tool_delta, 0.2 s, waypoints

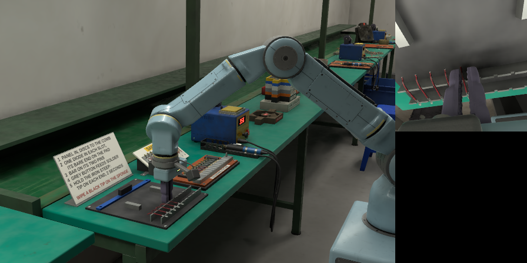R -75 520 1177, 0 100 1, 46 -1 89, 8. Base. Camera 546, 0 28 96, 100 -1 0

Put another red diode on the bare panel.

R500499500501501501492 B500499500
